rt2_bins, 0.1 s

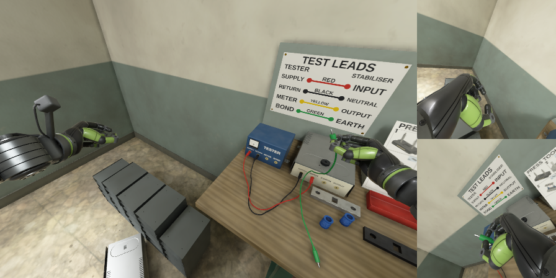R 490 -281 338, 67 73 -15, 73 -68 -6, 1, tips 18 35 106, 19 56 108, 7 45 62, -10 43 56, -22 41 51. L 498 329 314, 66 -55 -50, -64 -77 -1, 12, tips 17 -28 106, 17 -67 108, 6 -43 74, -10 -40 66, -21 -39 60. Base. Camera 108 8 601, 80 7 -59, 9 -100 0

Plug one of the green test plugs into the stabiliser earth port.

0 132 118 112 122 138 106 255 128 128 128 128 128 128 128 128 128 128 128 128 128 128 128 128 128 128 128 128 128 221 128 128 128 128 128 128 128 128 128 128 128 128 128 128 128 128 128 128
